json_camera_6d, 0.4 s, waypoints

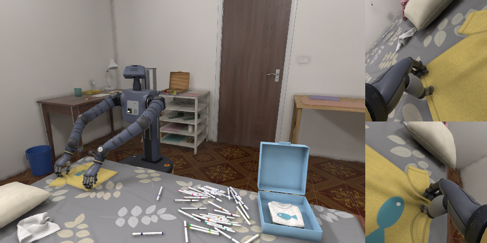R -815 365 1547, -1 96 26, -49 22 -84, 24, tips 15 30 123, 21 69 125, 4 70 125, -12 67 122, -28 69 109. L -580 399 1423, 0 96 27, 49 -24 84, 41, tips 15 -20 124, 21 -75 125, 4 -77 125, -13 -74 122, -28 -76 110. Base. Camera 791, 0 -96 -28
{"right": {"position": [-0.815, 0.365, 1.547], "rotation": [0.873, 0.139, -0.467, -0.487, 0.224, -0.844], "gripper": 0.024, "thumb": [0.015, 0.030, 0.123], "index": [0.021, 0.069, 0.125], "middle": [0.004, 0.070, 0.125], "ring": [-0.012, 0.067, 0.122], "little": [-0.028, 0.069, 0.109]}, "left": {"position": [-0.580, 0.399, 1.423], "rotation": [-0.872, -0.133, 0.471, 0.489, -0.236, 0.840], "gripper": 0.041, "thumb": [0.015, -0.020, 0.124], "index": [0.021, -0.075, 0.125], "middle": [0.004, -0.077, 0.125], "ring": [-0.013, -0.074, 0.122], "little": [-0.028, -0.076, 0.110]}, "base": [0.000, 0.000, 0.000]}

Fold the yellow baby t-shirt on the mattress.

{"right": {"position": [-0.814, 0.370, 1.551], "rotation": [0.873, 0.143, -0.467, -0.488, 0.232, -0.841], "gripper": 0.048, "thumb": [0.015, 0.014, 0.125], "index": [0.021, 0.078, 0.126], "middle": [0.004, 0.078, 0.126], "ring": [-0.012, 0.076, 0.122], "little": [-0.028, 0.079, 0.109]}, "left": {"position": [-0.580, 0.402, 1.423], "rotation": [-0.872, -0.132, 0.471, 0.489, -0.238, 0.839], "gripper": 0.019, "thumb": [0.016, -0.032, 0.123], "index": [0.021, -0.065, 0.124], "middle": [0.004, -0.069, 0.125], "ring": [-0.013, -0.066, 0.122], "little": [-0.028, -0.068, 0.110]}, "base": [0.000, 0.000, 0.000]}
